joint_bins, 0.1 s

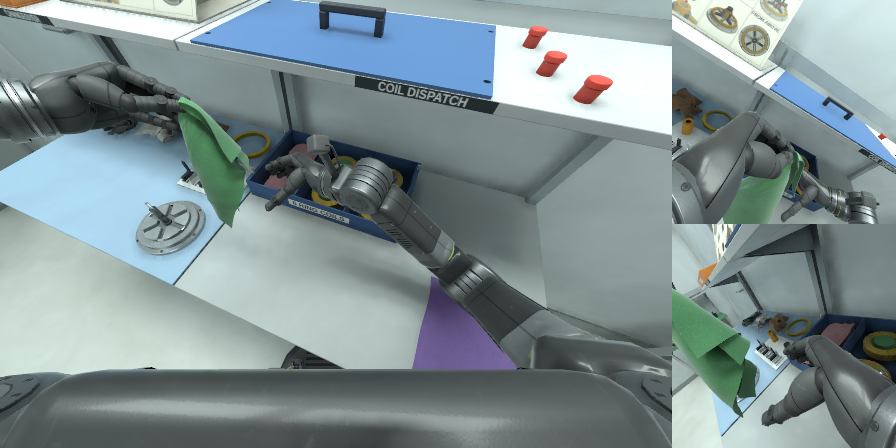R joints 40 11 -47 116 33 -62 82, 416 141 218, -11 86 -50, 99 13 0, 94, tips 15 -8 124, 21 102 125, 4 101 126, -12 102 122, -28 101 104. L joints 35 97 -20 125 126 -26 52, 409 235 397, 12 -92 -37, -99 -13 -1, 0, tips 17 -43 122, 22 -52 126, 4 -44 124, -12 -47 122, -27 -49 109. Torso joints 297. Base. Head 0 54. Camera 81 2 575, 55 0 -83, 0 -100 0

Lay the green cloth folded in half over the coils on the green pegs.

128 128 124 129 124 132 136 251 128 128 128 128 128 128 128 128 128 128 128 128 128 128 128 127 127 133 127 126 124 132 1 128 128 128 128 128 128 128 128 128 128 128 128 128 128 128 128 128 128 128 128 128
